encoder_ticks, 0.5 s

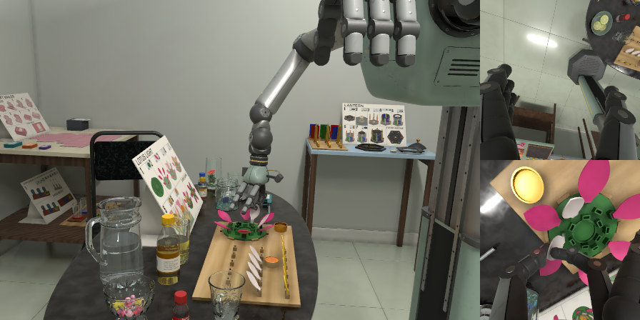R joints 46 82 -98 104 -34 -12 55, 304 -455 74, 7 10 -99, 66 74 12, 0, tips 0 -19 145, 23 101 130, 0 -5 135, -23 103 129. L joints 4 134 5 123 -69 40 -138, 376 413 550, 0 0 -100, 0 -100 0, 126, tips 0 76 145, 23 -74 147, 0 -74 147, -23 -74 147. Torso joints 881. Base. Camera 537 823 530, -14 -97 -22, -99 13 3
2567,2983,928,3231,1664,1914,2674,0,0,-19,145,23,101,130,0,-5,135,-23,103,129,2090,3568,2108,3453,1262,2506,476,126,0,76,145,23,-74,147,0,-74,147,-23,-74,147,881,0,0,2048

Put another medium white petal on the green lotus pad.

2557,2969,924,3214,1677,1915,2671,0,0,-12,143,23,103,129,0,-10,132,-23,102,129,2090,3568,2107,3453,1262,2506,476,126,0,76,145,23,-74,147,0,-74,147,-23,-74,147,881,0,0,2048
